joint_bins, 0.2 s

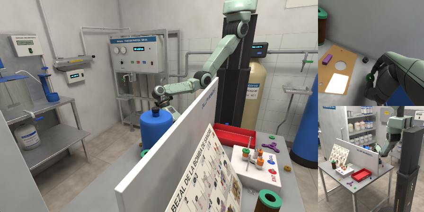R joints 34 37 54 38 -99 -101, 618 -221 60, 2 2 -100, 34 94 2, 12, tips 23 34 129, 24 77 130, 8 53 78, -13 51 69. Torso joints 704. Base. Camera 1379 107 576, -80 -46 -38, -48 88 -5

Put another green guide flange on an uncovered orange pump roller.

131 123 163 140 114 160 0 128 128 128 128 128 128 128 128 128 128 128 128 128 128 128 128
